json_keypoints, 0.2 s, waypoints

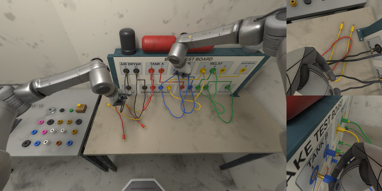R 740 -240 254, 44 17 -88, 0 -98 -20, 1, tips 18 38 122, 20 62 124, 7 49 68, -11 47 60. L 555 80 240, 43 -71 -56, 1 -62 78, 7, tips 17 -34 123, 18 -68 124, 7 -47 80, -10 -43 72. Base. Head -1 47. Camera 137 -1 704, 68 -1 -74, -1 -100 0
{"right": {"points": [687.5, -260.7, 360.1, 740.3, -229.7, 256.4, 740.3, -249.9, 252.3], "thumb": [17.7, 38.4, 122.3], "index": [20.0, 61.6, 123.5], "middle": [6.7, 48.9, 67.8], "ring": [-10.8, 46.5, 60.4]}, "left": {"points": [502.7, 164.3, 307.7, 554.7, 71.4, 250.9, 554.5, 88.0, 229.8], "thumb": [16.9, -34.2, 122.7], "index": [18.2, -67.6, 124.2], "middle": [6.6, -47.0, 80.0], "ring": [-10.4, -43.3, 71.8]}, "base": [0.0, 0.0, 0.000], "head": [-0.011, 0.821]}

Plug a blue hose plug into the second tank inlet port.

{"right": {"points": [703.1, -260.2, 364.5, 743.4, -230.2, 255.0, 742.5, -249.8, 251.2], "thumb": [18.6, 58.6, 112.9], "index": [22.9, 42.3, 112.0], "middle": [6.7, 48.4, 68.3], "ring": [-10.7, 46.5, 60.8]}, "left": {"points": [502.5, 163.8, 307.8, 554.6, 70.8, 251.0, 554.4, 87.5, 229.9], "thumb": [17.2, -33.5, 122.0], "index": [18.3, -67.3, 124.1], "middle": [6.3, -47.5, 80.2], "ring": [-10.5, -43.3, 71.9]}, "base": [-0.4, 0.0, -0.001]}
